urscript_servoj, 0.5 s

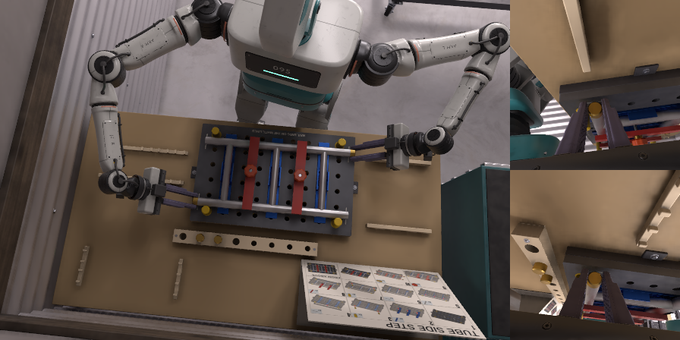R joints 93 44 -107 71 -37 72 91, 522 -160 878, -15 69 -71, -98 -20 0, 24. L joints 87 124 -102 137 125 -64 -79, 223 282 877, 15 -69 -71, 98 21 0, 24. Torso joints 294. Base. Camera 659 95 2110, -23 -8 -97, -30 95 -1
servoj([1.6256, 0.7727, -1.8590, 1.2311, -0.6464, 1.2524, 1.5800]) # right
rq_move(206) # right
servoj([1.5145, 2.1569, -1.7790, 2.3862, 2.1847, -1.1129, -1.3790]) # left
rq_move(206) # left
set_torso([0.294])
set_base([0.000, 0.000, 0.0000])

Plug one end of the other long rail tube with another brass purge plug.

servoj([1.6197, 0.7709, -1.8557, 1.2275, -0.6389, 1.2533, 1.5751]) # right
rq_move(183) # right
servoj([1.5151, 2.1585, -1.7867, 2.3892, 2.1886, -1.1057, -1.3854]) # left
rq_move(183) # left
set_base([0.000, 0.000, -0.0001])
